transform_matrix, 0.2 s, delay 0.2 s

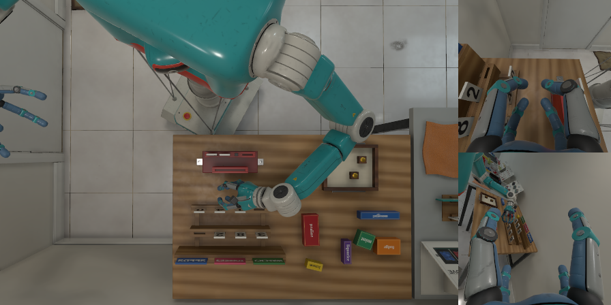R 406 -145 454, 10 98 -15, 99 -12 -10, 126, tips 0 -73 123, 72 0 123, 0 72 123, -72 0 123. L 364 307 148, 38 -67 -64, -39 -74 55, 33, tips 0 23 123, 23 0 123, 0 -23 123, -24 0 123. Base. Camera 253 265 1048, -1 -1 -100, -49 87 0
right matrix: 0.116 0.988 0.103 0.406 0.140 -0.119 0.983 -0.145 0.983 -0.099 -0.152 0.454; gripper: 0.126; thumb: 0.000 -0.073 0.123; index: 0.072 0.000 0.123; middle: 0.000 0.072 0.123; ring: -0.072 0.000 0.123
left matrix: 0.841 -0.388 0.377 0.364 -0.042 -0.741 -0.670 0.307 0.539 0.548 -0.640 0.148; gripper: 0.033; thumb: 0.000 0.023 0.123; index: 0.023 0.000 0.123; middle: 0.000 -0.023 0.123; ring: -0.024 0.000 0.123
base: 0.000 0.000 0.000

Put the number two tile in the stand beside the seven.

right matrix: 0.115 0.988 0.102 0.406 0.140 -0.118 0.983 -0.145 0.983 -0.099 -0.152 0.454
left matrix: 0.837 -0.394 0.380 0.455 -0.047 -0.743 -0.668 0.353 0.546 0.541 -0.640 0.148; index: 0.024 0.000 0.123; middle: 0.000 -0.024 0.123
